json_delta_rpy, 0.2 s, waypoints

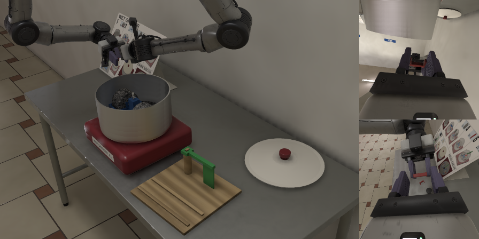R 223 38 316, 47 81 -35, 87 -50 0, 50. L 244 75 264, -47 -81 -34, 86 -50 0, 36. Base. Camera -1054 -811 987, 75 37 -55, 42 -91 -4

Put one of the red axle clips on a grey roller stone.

{"right": {"position": {"x": 7.1, "y": 12.4, "z": -5.4}, "rotation": {"roll": 0.6, "pitch": -0.4, "yaw": 0.0}}, "left": {"position": {"x": 0.1, "y": 0.4, "z": 0.1}, "grip": 0.01}, "base": {"forward": 0.0, "left": -0.1, "turn_left": 0.0}}
